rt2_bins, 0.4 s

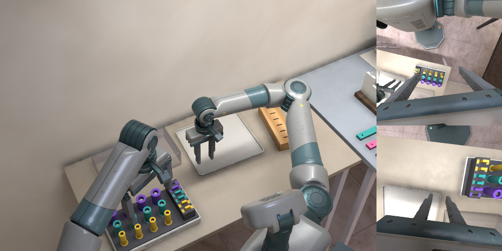R 529 -284 143, 0 1 -100, 42 91 1, 43. L 369 133 488, 0 0 -100, 0 100 0, 128. Base. Camera -198 573 1550, 46 -49 -74, -76 -65 -4

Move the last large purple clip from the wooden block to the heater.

0 128 52 124 127 128 122 170 128 128 128 128 128 128 0 128 128 128
